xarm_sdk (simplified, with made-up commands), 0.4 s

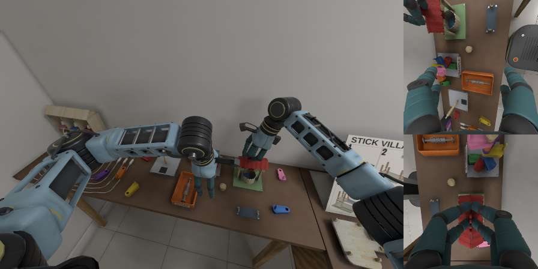R 563 -34 161, -3 25 -97, 100 9 -1, 0, tips 19 -6 130, 19 7 130, -19 8 131, -19 -9 131. L 418 88 191, 32 -8 -95, -95 -9 -31, 112, tips 19 66 131, 19 -66 131, -19 -66 131, -19 65 131. Base. Camera 135 26 604, 72 23 -65, 30 -95 0
right.set_servo_cartesian([563.5, -33.7, 161.4, -179.5, -14.8, 94.8])
right.set_gripper_position(0)
right.move_thumb(18.6, -6.0, 130.3)
right.move_index(18.6, 7.3, 130.5)
right.move_middle(-18.6, 7.9, 131.4)
right.move_ring(-18.6, -8.6, 131.4)
left.set_servo_cartesian([417.6, 88.0, 191.0, -161.9, -5.9, -86.8])
left.set_gripper_position(850)
left.move_thumb(18.6, 66.2, 131.0)
left.move_index(18.6, -66.2, 131.0)
left.move_middle(-18.6, -66.0, 131.1)
left.move_ring(-18.6, 65.4, 131.2)
base.move(0.0, 0.0, 0.0)

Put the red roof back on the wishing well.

right.set_servo_cartesian([564.0, -38.3, 154.4, -179.7, -19.3, 94.8])
right.move_thumb(18.6, -3.2, 129.5)
right.move_index(18.6, 3.5, 128.7)
right.move_middle(-18.6, 2.9, 129.4)
right.move_ring(-18.6, -3.7, 129.3)
left.set_servo_cartesian([417.7, 87.9, 191.0, -161.9, -5.9, -86.8])
left.move_thumb(18.6, 66.3, 131.0)
left.move_index(18.6, -65.5, 131.2)
left.move_middle(-18.6, -65.9, 131.2)
left.move_ring(-18.6, 65.5, 131.4)
base.move(0.0, -0.1, 0.0)
